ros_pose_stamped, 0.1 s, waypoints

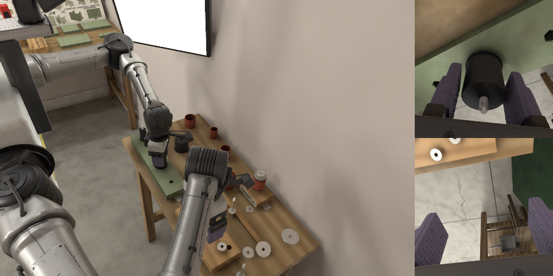R 350 -390 249, 0 0 -100, 0 -100 0, 94. L 411 -16 75, 0 0 -100, -62 -79 0, 50. Base. Camera 131 -699 842, 42 61 -67, 85 -53 6
right_pose: {position: {x: 0.3499, y: -0.3900, z: 0.2486}, orientation: {x: 1.000, y: 0.000, z: 0.000, w: 0.000}}
right_gripper: {position: 0.0940}
left_pose: {position: {x: 0.4114, y: -0.0159, z: 0.0746}, orientation: {x: -0.945, y: 0.328, z: 0.000, w: 0.001}}
left_gripper: {position: 0.0496}
base: {forward: 0.0000, left: 0.0000, turn_left: 0.000}

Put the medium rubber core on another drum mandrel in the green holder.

right_pose: {position: {x: 0.3499, y: -0.3900, z: 0.2488}, orientation: {x: 1.000, y: 0.000, z: 0.000, w: 0.000}}
left_pose: {position: {x: 0.4113, y: -0.0160, z: 0.0742}, orientation: {x: -0.945, y: 0.328, z: -0.001, w: 0.002}}
left_gripper: {position: 0.0525}
base: {forward: 0.0004, left: 0.0000, turn_left: 0.000}
